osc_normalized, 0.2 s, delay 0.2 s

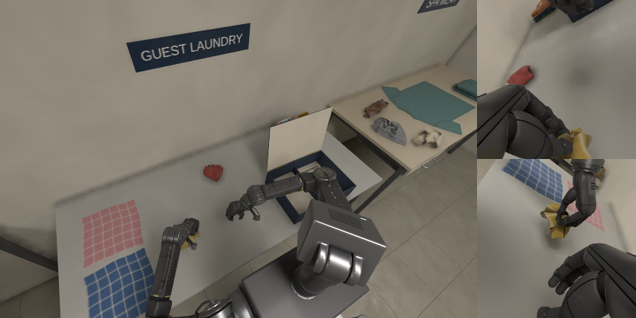R 414 -20 162, -5 -10 -99, 43 90 -11, 24, tips 13 21 105, 17 58 105, 4 57 106, -11 58 102, -23 59 91. L 461 170 112, 1 0 -100, -64 77 0, 0, tips 13 -30 105, 18 -43 106, 3 -42 105, -11 -38 102, -23 -40 92. Base. Camera 51 213 1116, 54 -33 -77, -47 -88 5

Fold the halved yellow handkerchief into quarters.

[0.000, 0.000, 0.000, 0.000, 0.000, 0.000, 0.41, 0.000, 0.000, 0.000, 0.000, 0.000, 0.000, 0.000, 0.000, 0.000, 0.000, 0.000, 0.000, 0.000, 0.000, 0.000, 0.047, 0.038, 0.178, 0.000, 0.000, 0.000, 1.00, 0.000, 0.000, 0.000, 0.000, 0.000, 0.000, 0.000, 0.000, 0.000, 0.000, 0.000, 0.000, 0.000, 0.000, 0.000, 0.000, 0.000, 0.000]
